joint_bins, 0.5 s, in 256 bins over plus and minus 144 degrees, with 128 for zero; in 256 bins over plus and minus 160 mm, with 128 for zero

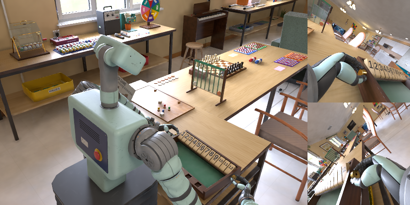R joints 9 30 3 63 140 -66 13, 477 -315 43, 18 98 -3, 96 -18 -23, 18, tips 13 24 104, 21 55 105, 6 54 104. L joints 57 42 -100 62 41 50 89, 521 107 46, -10 -97 -21, -99 10 -1, 15, tips 13 -24 104, 20 -52 105, 5 -52 105. Torso joints 303. Base. Camera -421 -702 973, 59 63 -50, 73 -68 1

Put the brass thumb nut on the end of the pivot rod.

128 128 128 129 127 129 128 9 128 131 126 128 126 127 127 127 127 128 128 128 128 128 128 128 1 128 128 128 128 128 128 128 128 128 128 128 128 128
